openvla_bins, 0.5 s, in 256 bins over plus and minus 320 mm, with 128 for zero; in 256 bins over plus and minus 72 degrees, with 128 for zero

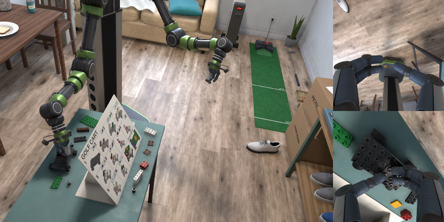R -490 206 1395, -11 78 62, -65 -53 54, 11, tips 0 -15 127, 12 13 129, -12 13 130. L 268 -172 1756, -10 76 65, -58 49 -66, 20, tips 0 19 129, 12 -18 131, -12 -18 131. Base. Camera 1142, 10 -76 -64

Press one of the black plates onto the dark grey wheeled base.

130 120 126 128 127 128 27 128 128 128 128 128 128 128 128 128 128 128 128 128 128 128 42 128 128 128 128 128 128 128 128 128 128 128 128
